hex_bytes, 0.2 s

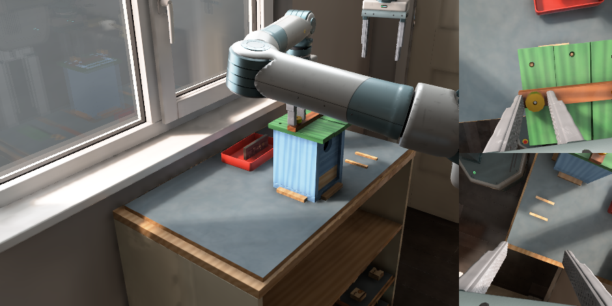R 454 453 1522, 0 100 0, -88 0 47, 90. L 165 552 1282, 0 100 0, 62 0 78, 38. Base. Camera 816, -2 45 89, 100 4 0

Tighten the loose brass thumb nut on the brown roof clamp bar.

8008008008008008004B98017F57FC808800290B35800800800
